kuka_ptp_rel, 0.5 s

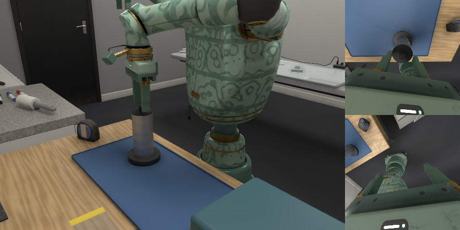R joints 137 48 -92 112 -103 135 -162, 353 -212 415, -1 0 -100, 0 -100 0, 110. L joints 112 47 -109 112 126 -95 92, 440 214 172, 0 1 -100, 0 -100 -1, 55. Torso joints 357. Base. Camera 670 907 426, -39 -84 -37, -91 42 0

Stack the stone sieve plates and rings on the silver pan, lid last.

L: PTP_REL {A1 10.78, A2 -2.71, A3 1.45, A4 3.86, A5 12.50, A6 -5.21, A7 7.36}
